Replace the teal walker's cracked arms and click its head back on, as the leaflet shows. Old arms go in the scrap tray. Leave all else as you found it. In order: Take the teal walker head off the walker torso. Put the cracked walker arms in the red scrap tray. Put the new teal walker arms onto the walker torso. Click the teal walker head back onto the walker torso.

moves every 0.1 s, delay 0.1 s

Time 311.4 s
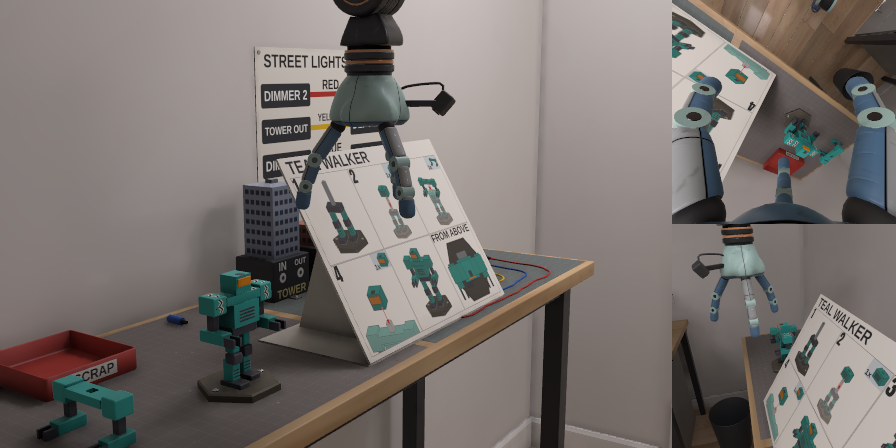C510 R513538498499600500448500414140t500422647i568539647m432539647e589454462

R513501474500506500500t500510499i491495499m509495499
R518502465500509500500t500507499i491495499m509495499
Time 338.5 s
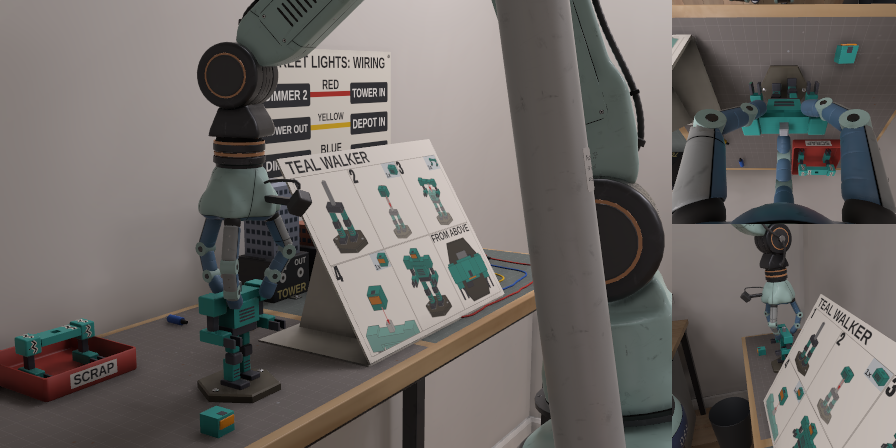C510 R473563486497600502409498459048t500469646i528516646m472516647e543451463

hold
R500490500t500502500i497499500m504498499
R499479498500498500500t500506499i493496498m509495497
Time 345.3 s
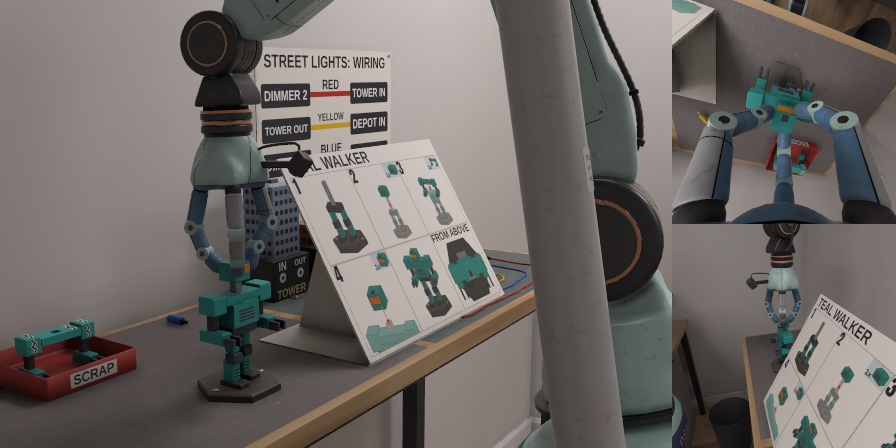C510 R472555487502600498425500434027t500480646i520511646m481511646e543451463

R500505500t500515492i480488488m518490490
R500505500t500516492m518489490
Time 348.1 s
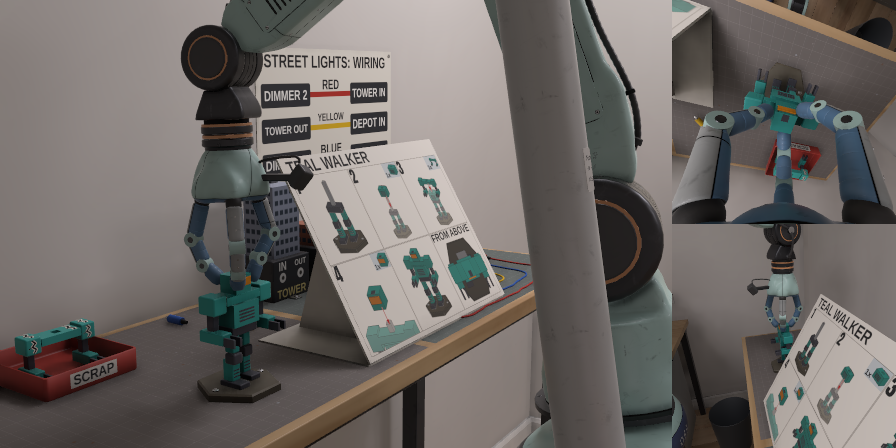C510 R472558487502600498424500434033t500477646i522513646m479512645e541452464

Rt500497500m498501500
R500498500t500493500i505503500m494503501
R500488500t500483501i514508500m485509501
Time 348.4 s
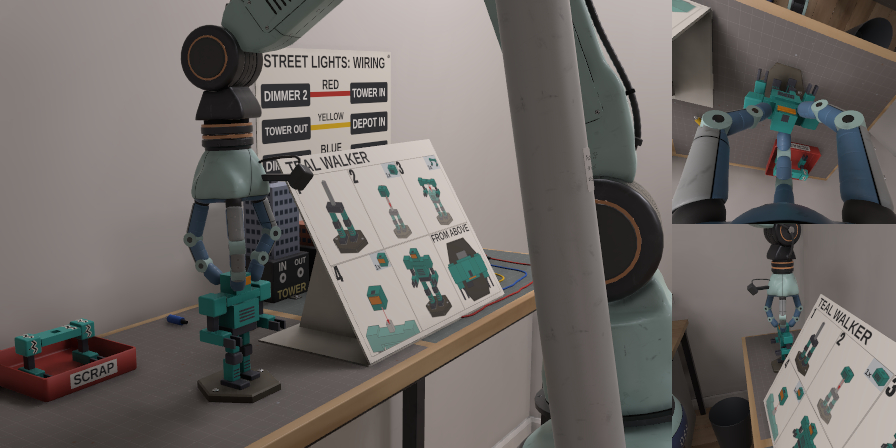C510 R472558487502600498424500434035t500475646i523513646m478513645e541452464

R501476499t500484501
R508465495
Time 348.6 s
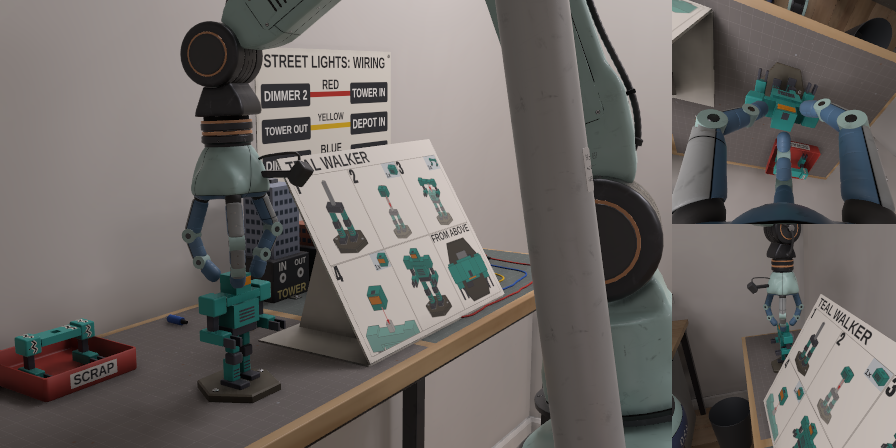C510 R472556487502600498424500434048t500468646i528516646m473516646e542452463

R515459490
R519466486m498501500
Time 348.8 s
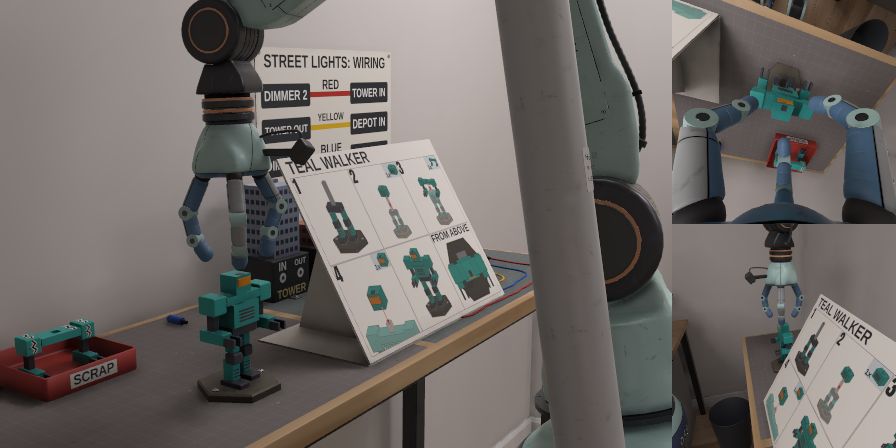C510 R474546485502600498424500434068t500458647i536521646m464521646e550449460

R518478486
R512488491
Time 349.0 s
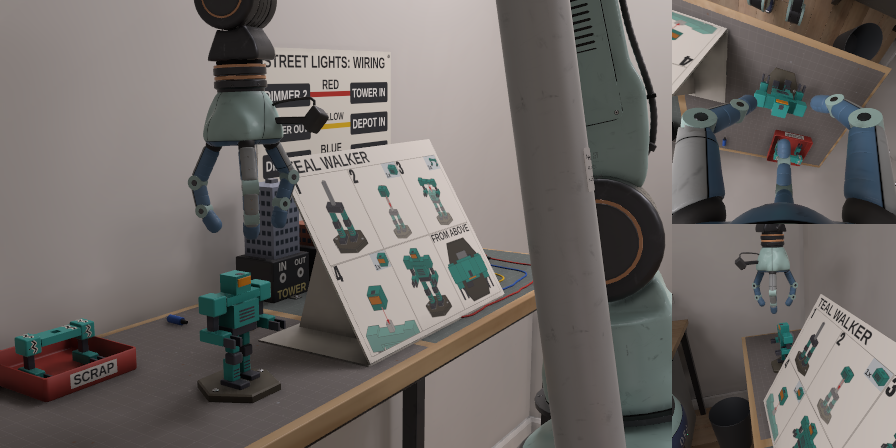C510 R478541483502600498424500435069t500457647i537521646m463521646e554449459

R506494496
hold
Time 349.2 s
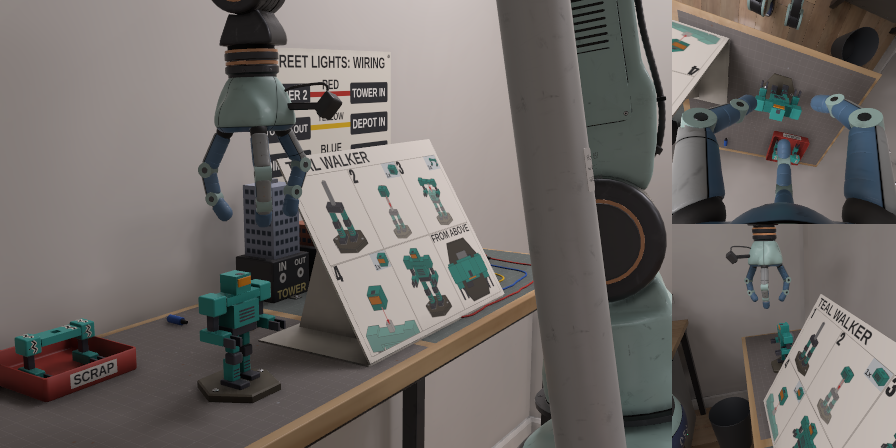C510 R481538481502600498424500434069t500457647i537521646m463521646e558448458

hold
hold
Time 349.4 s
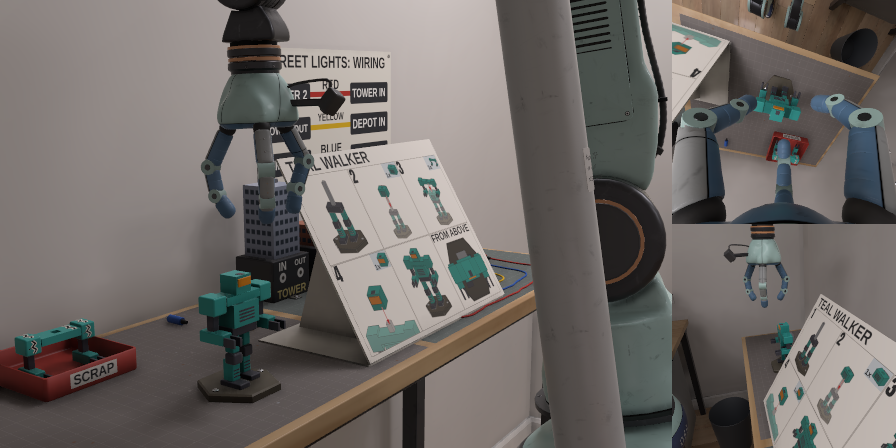C510 R481537480502600498424500434070t500457647i537521646m463521646e559448458

hold
hold
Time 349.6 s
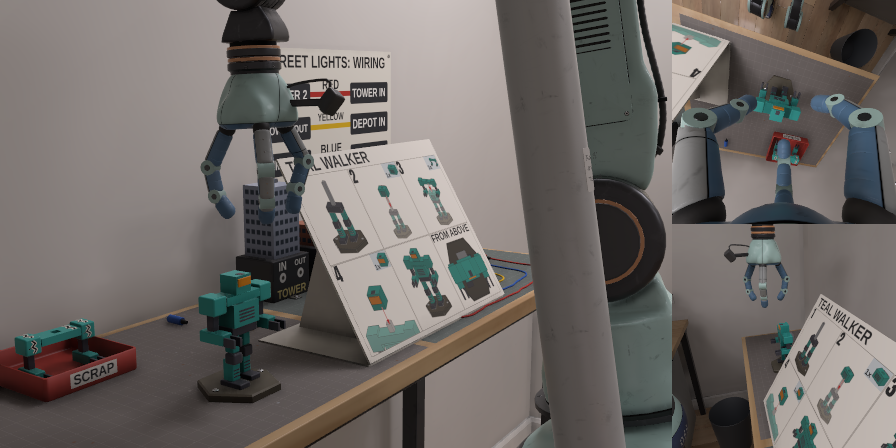C510 R481537480502600498424500434070t500457647i537521646m463521646e558448458

hold
hold
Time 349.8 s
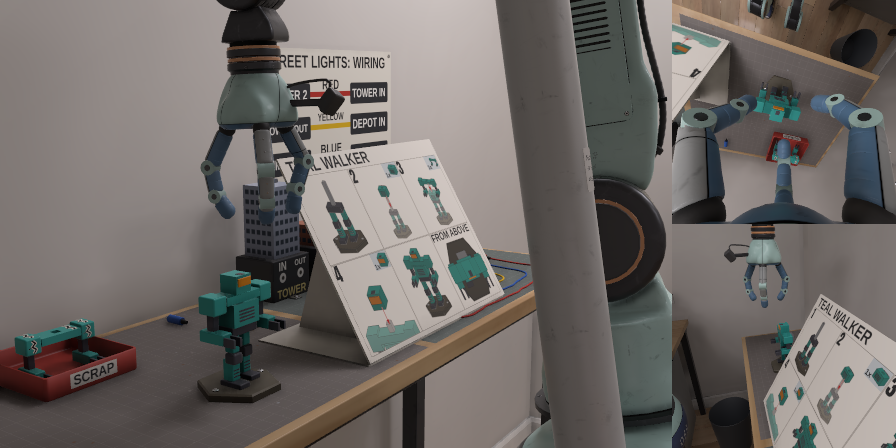C510 R481537480502600498424500434070t500457647i537521646m463521646e558448458

hold
hold
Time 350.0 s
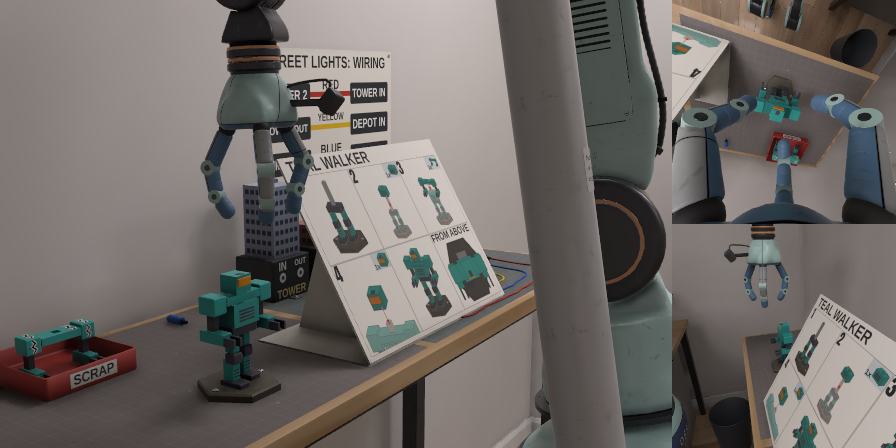C510 R481537480502600498424500434070t500457647i537521646m463521646e558448458

hold
hold
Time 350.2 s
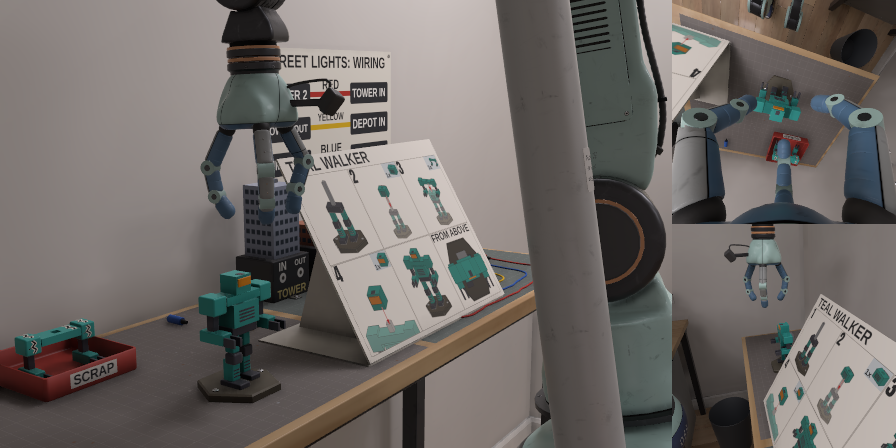C510 R481537480502600498424500434070t500457647i537521646m463521646e558448458

done
